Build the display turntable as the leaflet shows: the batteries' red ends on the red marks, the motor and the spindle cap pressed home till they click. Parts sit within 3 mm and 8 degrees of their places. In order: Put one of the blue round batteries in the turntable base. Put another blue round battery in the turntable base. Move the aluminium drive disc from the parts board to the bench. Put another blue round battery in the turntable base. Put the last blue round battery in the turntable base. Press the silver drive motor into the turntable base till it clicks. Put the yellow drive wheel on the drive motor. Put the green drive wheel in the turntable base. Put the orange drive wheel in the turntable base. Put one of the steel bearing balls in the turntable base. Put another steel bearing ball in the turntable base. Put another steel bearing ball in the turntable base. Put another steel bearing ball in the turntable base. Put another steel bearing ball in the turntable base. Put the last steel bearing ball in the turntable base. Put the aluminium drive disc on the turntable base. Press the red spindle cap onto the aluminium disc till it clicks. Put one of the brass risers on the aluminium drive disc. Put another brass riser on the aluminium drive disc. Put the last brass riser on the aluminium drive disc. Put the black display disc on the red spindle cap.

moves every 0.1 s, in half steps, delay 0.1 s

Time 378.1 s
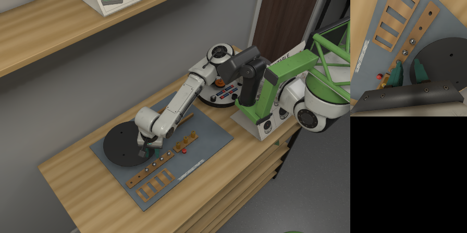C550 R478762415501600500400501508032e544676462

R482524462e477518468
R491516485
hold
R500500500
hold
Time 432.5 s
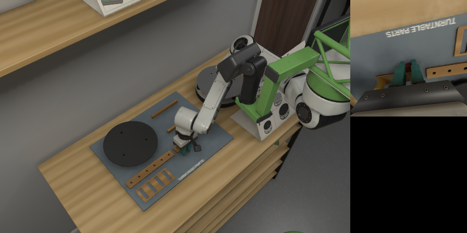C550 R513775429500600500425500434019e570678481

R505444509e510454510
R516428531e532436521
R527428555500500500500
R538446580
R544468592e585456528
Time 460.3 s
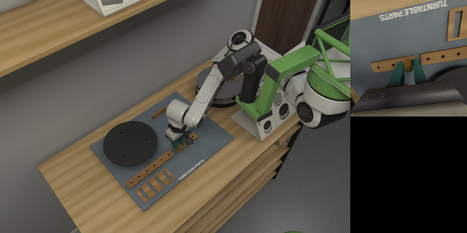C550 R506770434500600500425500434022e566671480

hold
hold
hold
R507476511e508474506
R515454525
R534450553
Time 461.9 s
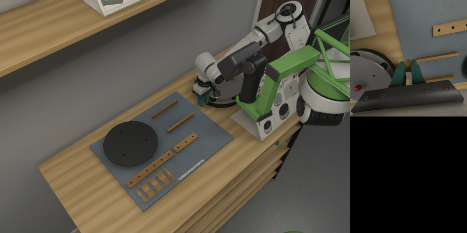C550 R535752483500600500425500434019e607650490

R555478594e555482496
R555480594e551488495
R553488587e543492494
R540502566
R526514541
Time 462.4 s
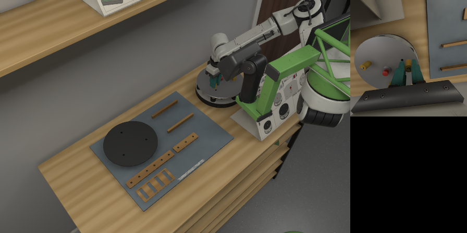C550 R550748507500600500425500434019e622645489

R513512519
R503504505
hold
hold
hold
hold
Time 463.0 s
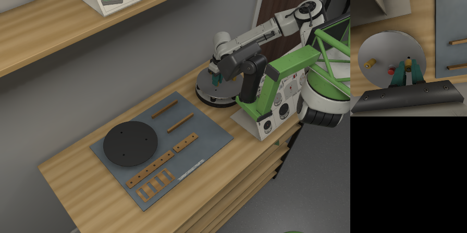C550 R552750511500600500425500434019e624647489

hold
R500514500
R500528500
R498530499
R500524497
R501516498
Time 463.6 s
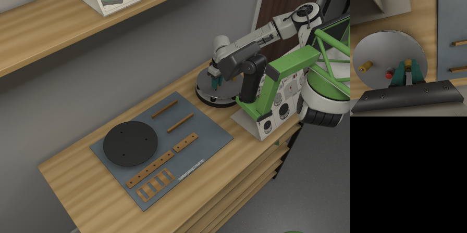C550 R552755510500600500425500434019e623651490

R500512500
R500506500
hold
hold
R500498500500500500511
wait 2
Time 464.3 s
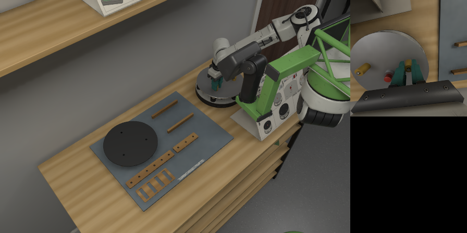C550 R552758510500600500425500434019e623653490

hold
hold
hold
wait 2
R500482500e500480497
R500462500
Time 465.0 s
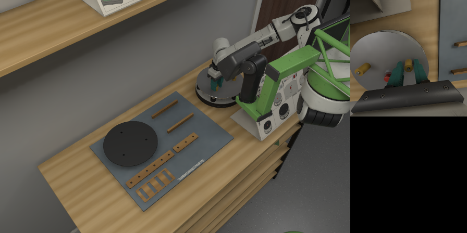C550 R552757510500600500425500434030e623653490

R501452498
R501456498
R501472498
hold
hold
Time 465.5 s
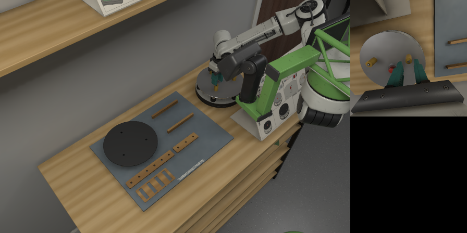C550 R552747510500600500425500434030e624646489

hold
B499501500
B498507500
B497516500
B496524500
B495531500
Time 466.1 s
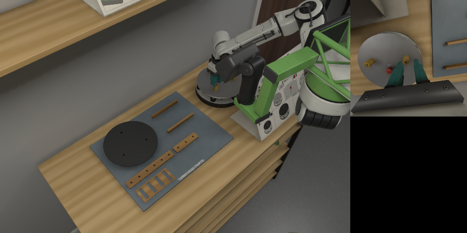C550 R550748508500600500425500434030e622646486

B493538500
B492544500
B491548500
B491551500
B491554500
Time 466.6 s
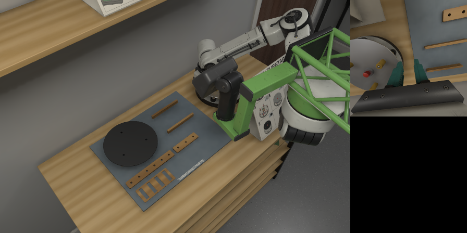C550 R533748493500600500425500434030e605646471

B490554500
B490552500
B491550500
B492547500
B493541500
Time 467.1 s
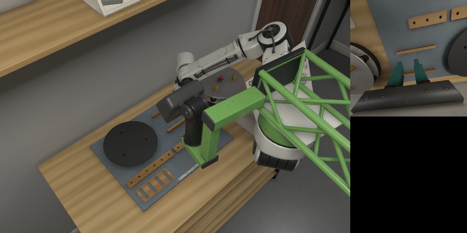C550 R511748473500600500425500434030e583646451

B493534500
B495528500
B497520500
B498512500
hold
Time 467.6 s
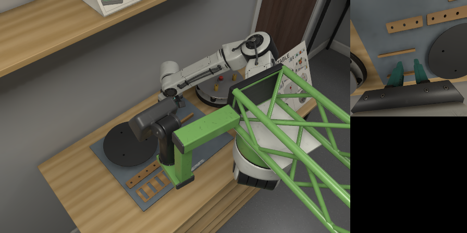C550 R497748461500600500425500434030e569646439

hold
hold
hold
hold
hold
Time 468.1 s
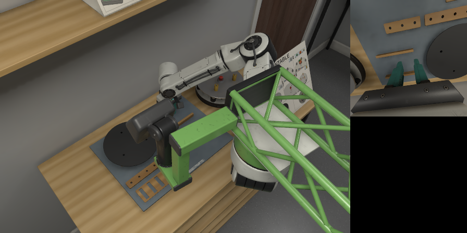C550 R496748460500600500425500434030e568646438

R494506501494500508492
R486512501487502516500
R479518504481502523500
R476520504477502528500
R475522503476502530500
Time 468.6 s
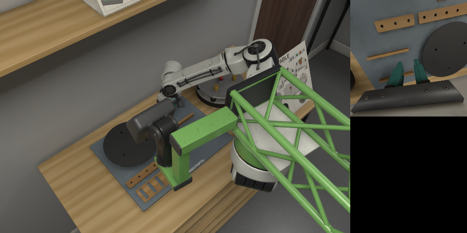C550 R493751461487599489425483436027e572652439

R476522501476502530500
R477520500475502531500e518570497
R480520499475502531500
R478520498476502530500
R480520496476502530500
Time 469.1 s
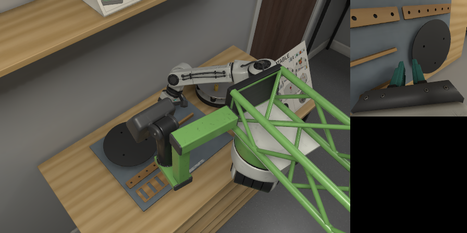C550 R487757461460586468434449445022e578671438

R481518495476502530500
R481518495475502531500
R482518493473502530500
R485518493475502528500e481568482
R485516493477502528500e477560484
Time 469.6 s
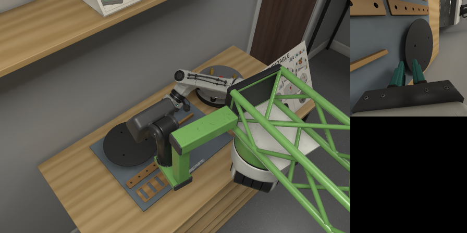C550 R482762460438562452452422461022e578693434

R487516494479502526500e473556483
R489522491485502519500e474542487
R489526491e479528491
R494518495499500502500e488514496
hold
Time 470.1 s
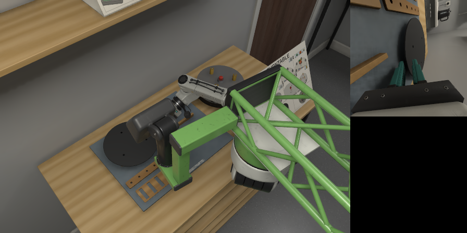C550 R479767458429544446465410473022e571706430

hold
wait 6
R498500499
hold
R498498499
hold
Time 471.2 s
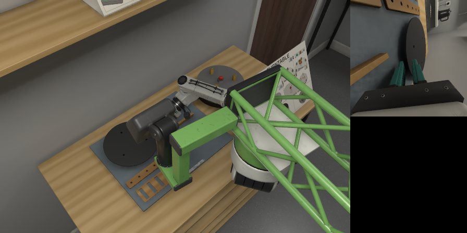C550 R478768458429544446465410473022e571706430

hold
R491504492
R483510486
R480512484
R483510486
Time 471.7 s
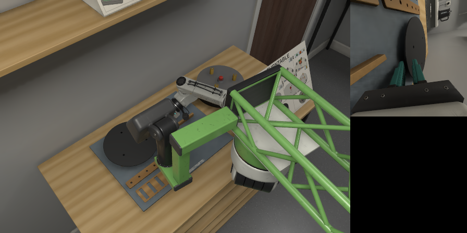C550 R476769456429544446465410473022e570707430

R484508487
R486508489
hold
R497502497
R498500499500500500478
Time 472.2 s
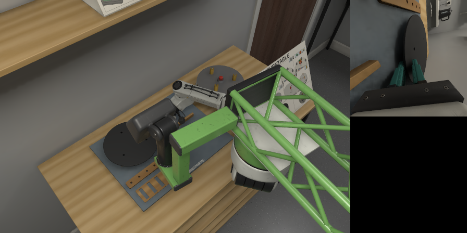C550 R473771453429544446465410473022e568709429

hold
hold
hold
hold
hold
hold
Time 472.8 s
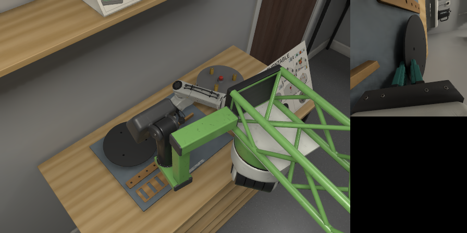C550 R472771453428543445466410473016e568709429

hold
R500482500497500503500
R500464500494500508500e507492503
R498460499491500511500e506494502
R497464497490500512500
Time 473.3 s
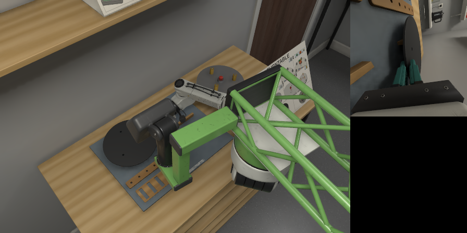C550 R472765453426535443472406478011e568710428

R496466499491504511500
R497466500492508509500
R504460508494518508500
R510458516495530509500e574506478
R522454520496536512500
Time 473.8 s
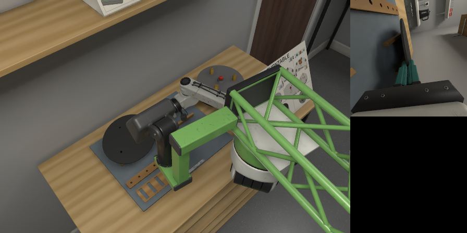C550 R472756454417522449482402487006e573712426

R534458522496536512500
R546468529496534512500
R556478535496534515500e564524449
R562488538495534516500e558528444
R565492537496534515500e551528441
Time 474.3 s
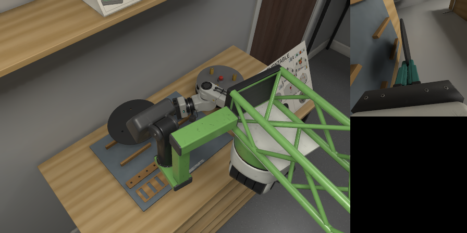C550 R483748461403512480489401496006e595716415

R563496536496534512500e546528440
R561496536496536512500e542524442
R558496534498536509500e538520443
R553496533501534506500e536514447
R550496530502534504500
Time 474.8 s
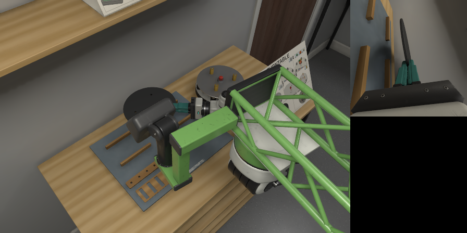C550 R500747471401504514496400501006e608721400

R550498530502536504500
R553496530502536504500
R554496531502536504500
R554498531502536504500
R554498528502536504500
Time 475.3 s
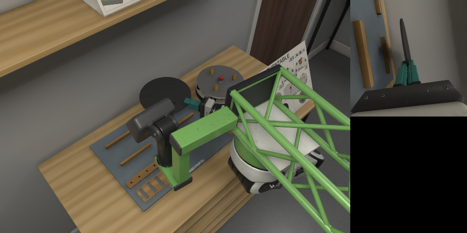C550 R515747480412502547498400501006e616723388

R554496528500536503500
R556496530500536503500
R556496530503536503500
R557496528503536503500
R557496528503536503500
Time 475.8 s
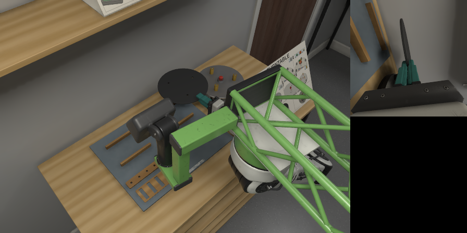C550 R530747488434502575499400501006e620723381

R557496528503536503500e494518479
R555496527503536503500e488524480
R558496527503536503500e484526479
R561496526503536503500e480530481
R565498527503536503500e477532484
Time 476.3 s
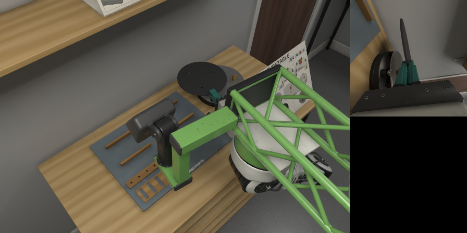C550 R546747495464501593500400501006e620725377

R563502528503536503500e472534487
R556502523504534501500e466536488
R537506515503526500500e468532489
R521508506502516501500
R509504502502508501500
